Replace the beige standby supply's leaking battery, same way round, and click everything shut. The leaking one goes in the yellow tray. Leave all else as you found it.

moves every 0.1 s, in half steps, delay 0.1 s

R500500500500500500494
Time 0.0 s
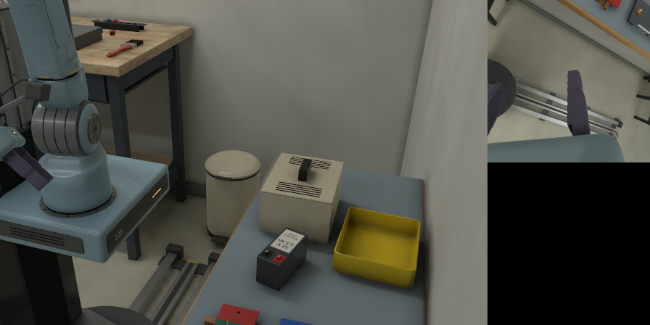C528 R433586398567573487527459413072e407503472

R511500505502502500500
R531502512504506500500
R556504521506512501500
R577506532510518499500
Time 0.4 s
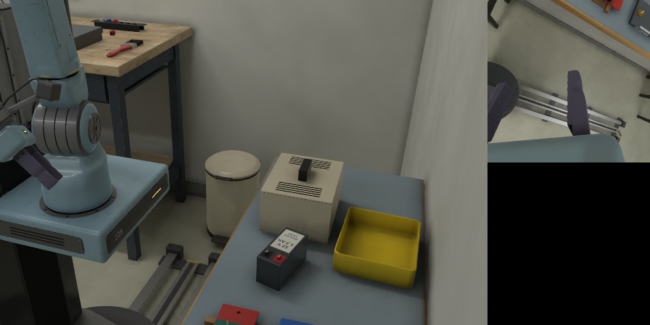C528 R437586400567573486524461411066e408503474

R592506538512522499500
R596506538512522499500
R598506538512522499500
R596508538512524499500
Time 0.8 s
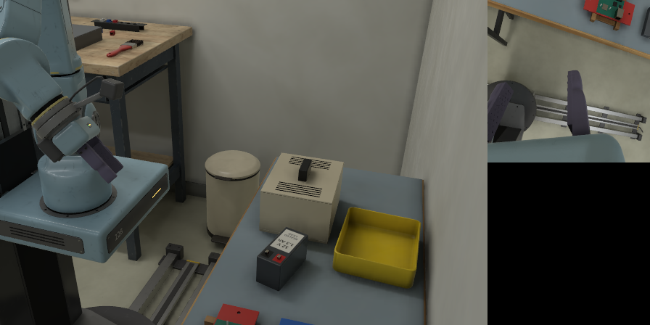C528 R457588408564574482509469405066e411502482

R596506538510524499500
R598506540510522499500
R598506538510522497500
R600508539510524497500
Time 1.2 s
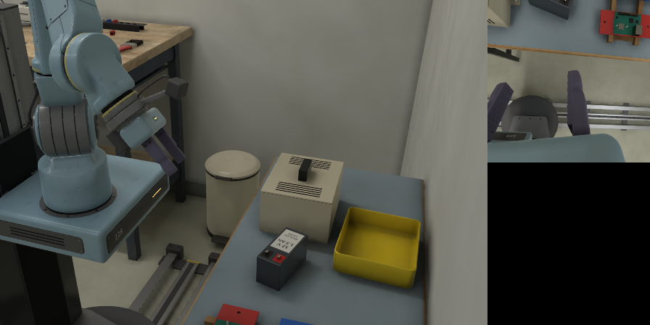C528 R479589417561576477492478403066e413502485

R587506533508520497500
R567504527506514497500
R554502521506512499500
R552502519506512499500
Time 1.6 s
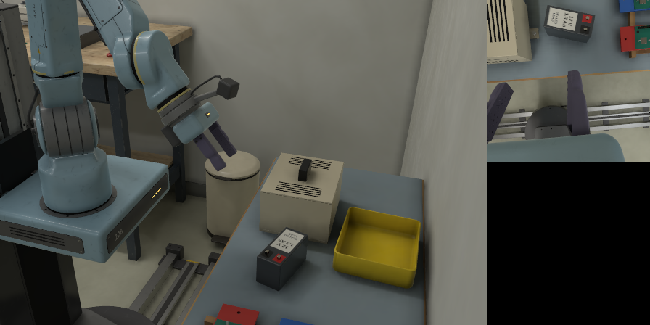C528 R496590424560576473478484404066e417502481

R546504516506512499500
R538502515504510499500
R536502515504510499500
R537500513504510499500
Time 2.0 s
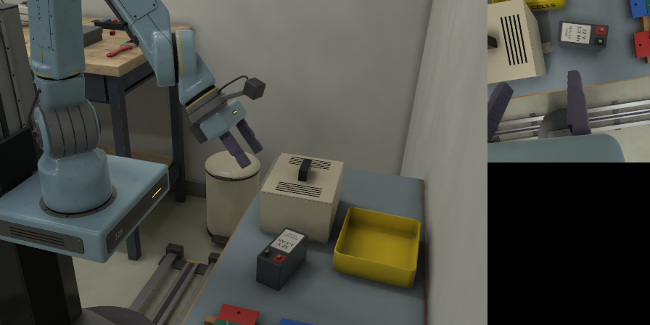C528 R506591428558576472470488405066e421503478

R535502512504508499500
R534502514502508498500
R534502514502510498500
R536502515504510499500
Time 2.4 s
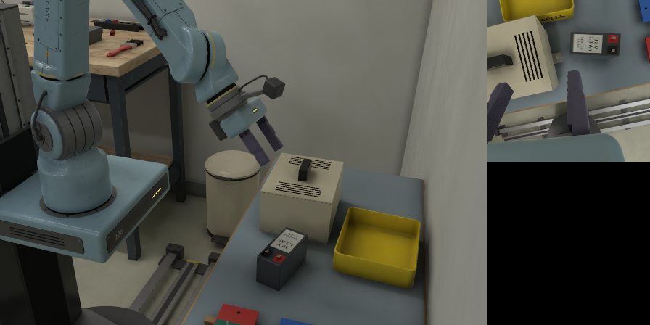C528 R513591431557576470464491407066e426504478

R536504515504510499500
R534504514504508499500
R536502515502508498500
R540502515504510499500
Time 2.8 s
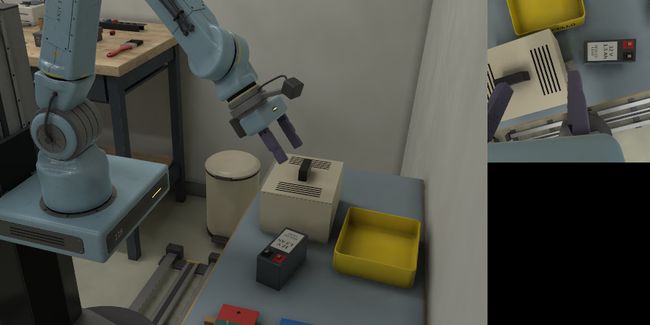C528 R521592434556577469458494410066e433505480

R550502520504512497500
R552504521504512497500
R550504520504512497500
R546502518502510496500
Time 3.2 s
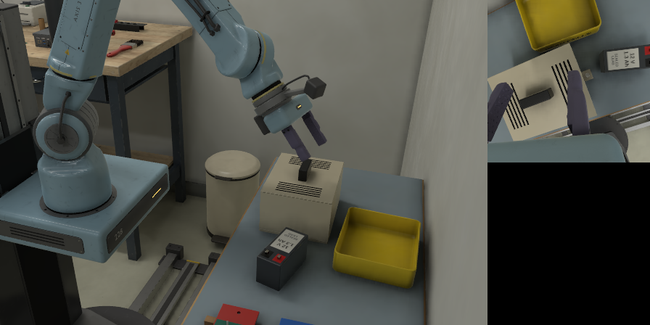C528 R532593438555577467450498413066e444508488

R536502517502508498500
R519500508
R506500503
hold
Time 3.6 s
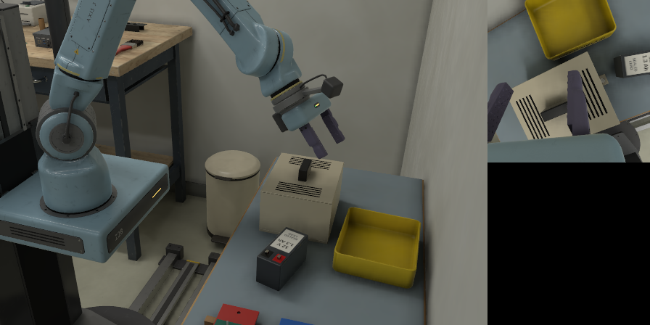C528 R538593441554577465446500416066e451511494

hold
R496506503502496502500
R491510509503490508500e497498494
R484516514504484513500e495498489
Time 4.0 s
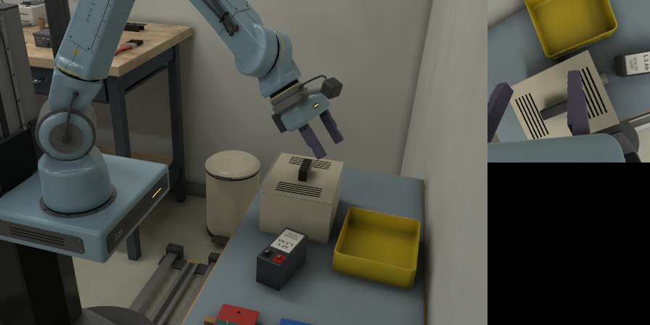C528 R537594441553578467448500415066e451511494

R481522520508478515500e494498485
R479528522510476517500e497498479
R481534522508476515492e501500476
R484542518507480511500
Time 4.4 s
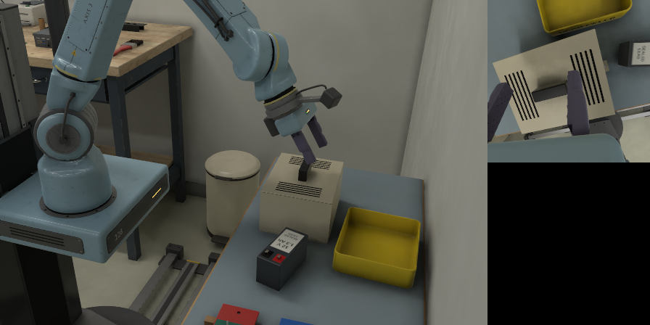C528 R533599446548585480462499407066e450510491

R489546511505486507500
R497540508
R501528508
R501514506
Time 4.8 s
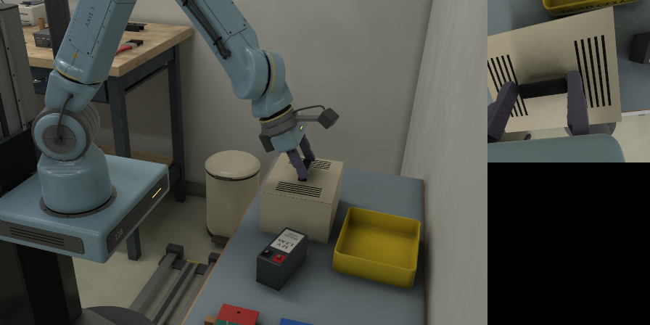C528 R531608448546588486470500405058e452511486

hold
hold
R500500502500500502460
R500500502500500502460
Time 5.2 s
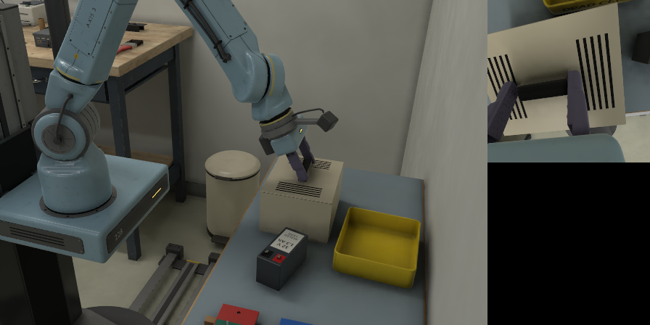C528 R531609448546588486470500405058e453512485

R500500502500500500460
R500500502500500500460
R500500500500500500490
R500500500500500500490
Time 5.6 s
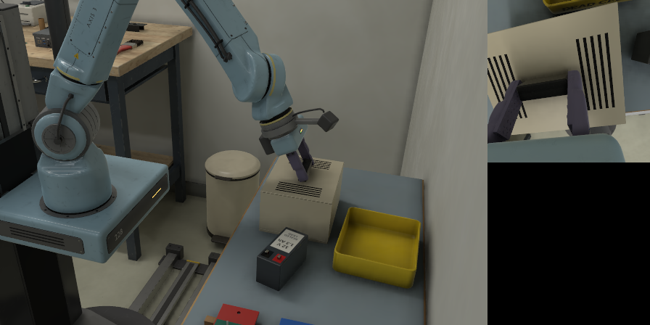C528 R531609448545588485470500405049e453512486

R500498500500500500490
R500488500
R500476500
R500464500
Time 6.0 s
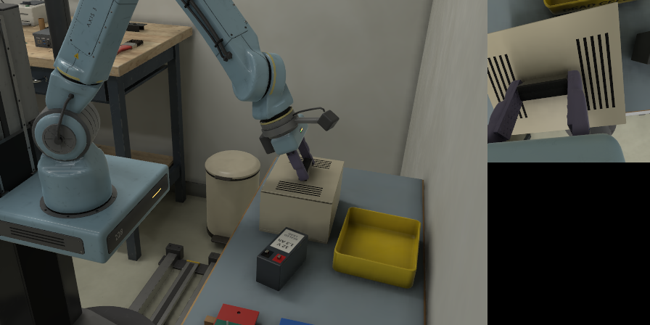C528 R531608448545588485470500405049e453512486

R502468500
R500480500
hold
hold
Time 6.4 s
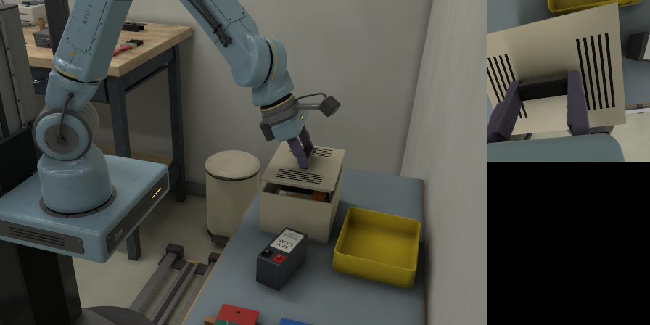C528 R531602448545588485470500405049e450510488

hold
R517496508
R540494517
R565494526
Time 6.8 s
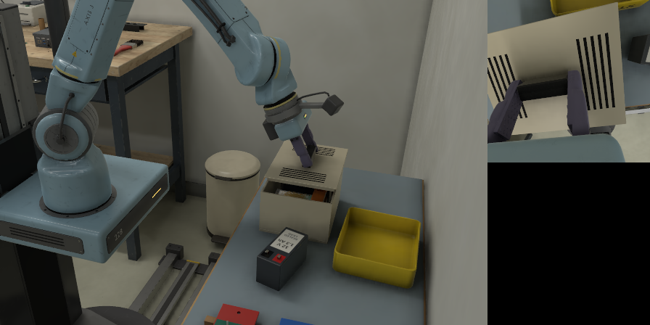C528 R534602450545588486470500405049e451511489

R583492532
R592494538
R594498540
R596504540
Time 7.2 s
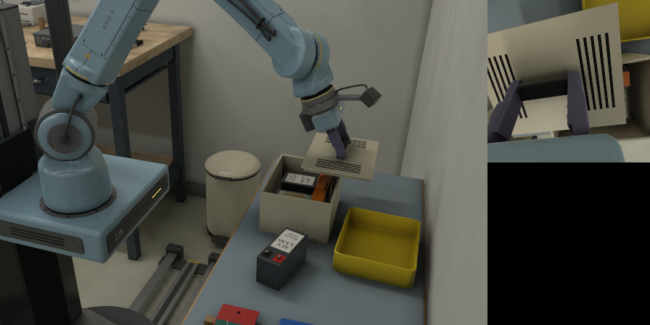C528 R552601457545588486470500405049e462517495

R594514540500500500500
R586532535
R577552532
R552576521e559560515
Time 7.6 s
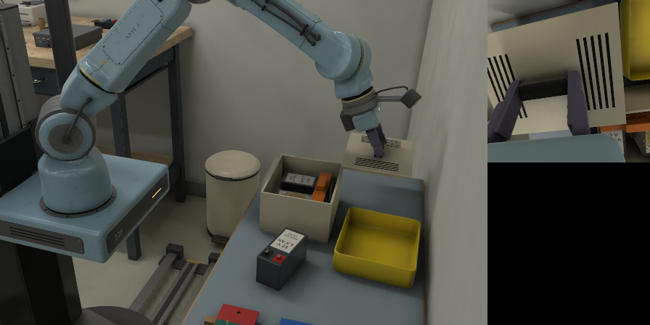C528 R572606466545588486470500405049e477528501

R527590509
R508584503
R500568500
R498546500
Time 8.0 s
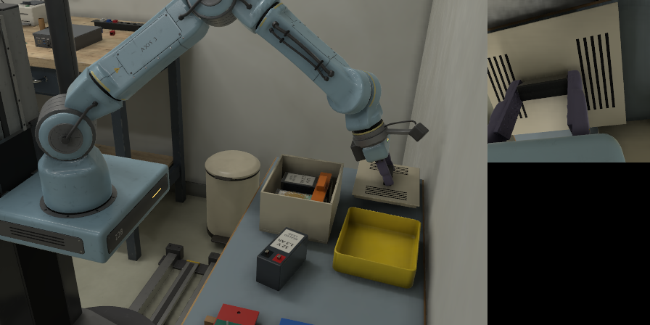C528 R577624468545588486470500405049e487539503

R498526500
R498512500
hold
hold
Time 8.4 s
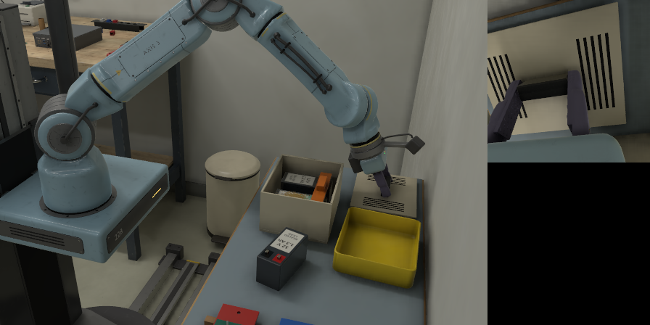C528 R577628468545588486470500405049e490542502

R500502500500500502513
hold
R500502500
hold
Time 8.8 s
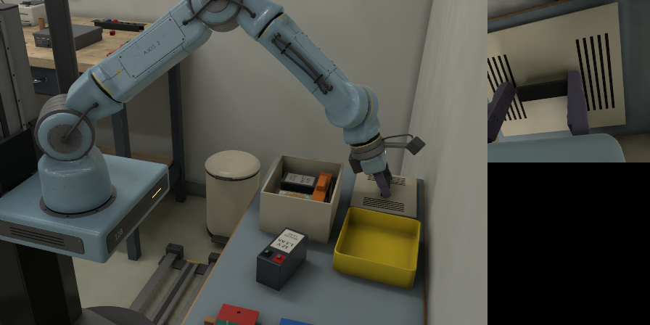C528 R577629468545588486470500405062e490542502

R498492498
R497474496
R487452488
R470432480
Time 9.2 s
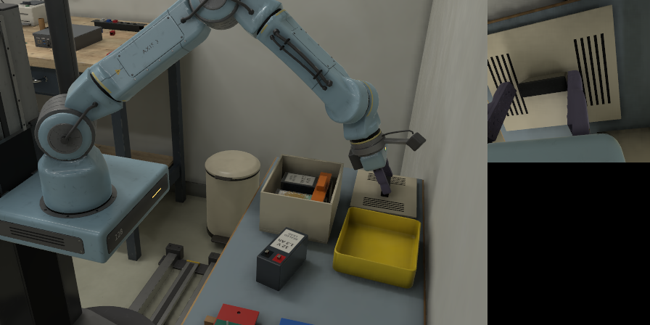C528 R577625467545588486470500405062e489541502

R449426470
R430434461500500498500
R419448456
R413456451
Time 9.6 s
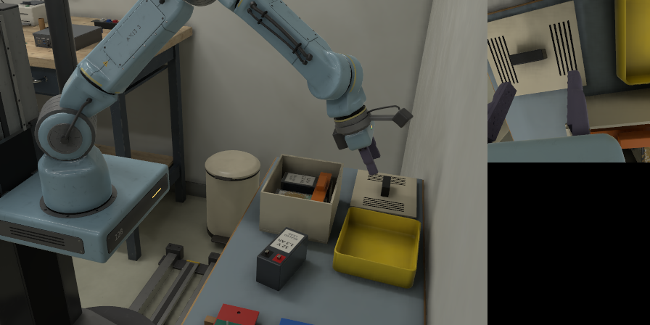C528 R564611460546588486470500405062e478529499

R413466451500500500494
R412472449
R423476458500500498500
R443484469
